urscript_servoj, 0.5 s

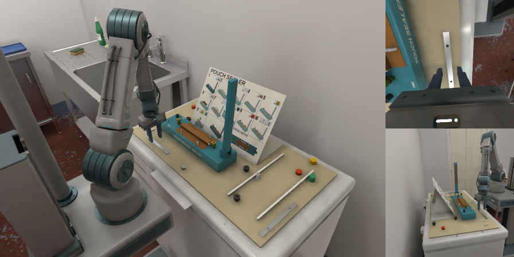R joints -26 28 20 127 -21 27 -28, 347 268 53, 0 0 -100, -100 0 0, 36. Torso joints 552. Base. Camera -73 -601 764, 48 66 -58, 78 -62 -6
servoj([-0.4540, 0.4906, 0.3462, 2.2228, -0.3591, 0.4761, -0.4914])
rq_move(172)
set_torso([0.552])
set_base([0.000, 0.000, 0.0000])

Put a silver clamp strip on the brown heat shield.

servoj([-0.4958, 0.5640, 0.2902, 2.2257, -0.4086, 0.3983, -0.4526])
set_base([0.000, 0.000, -0.0002])
